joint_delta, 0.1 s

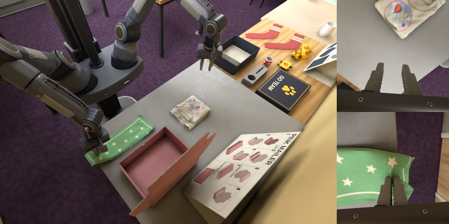R joints 13 36 11 109 -58 51 40, 440 -292 53, 0 -25 -97, 0 -97 25, 3. L joints 4 27 -7 79 -18 71 -55, 508 343 212, 0 0 -100, -77 -64 0, 31. Torso joints 506. Base. Camera 867 -265 832, -39 39 -83, 68 73 2

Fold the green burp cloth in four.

R502503499500499496500497 B500500500
